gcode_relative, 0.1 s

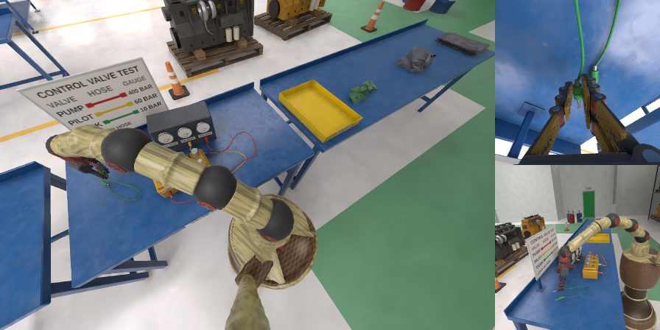R 819 352 71, 24 9 -97, -36 93 0, 15. Base. Camera 26 147 823, 33 -37 -87, -74 -67 1

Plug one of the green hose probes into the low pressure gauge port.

G91 G1 X-0.1 Y-0.1 Z1.6 A0.0 B0.0 C0.0 S0.1
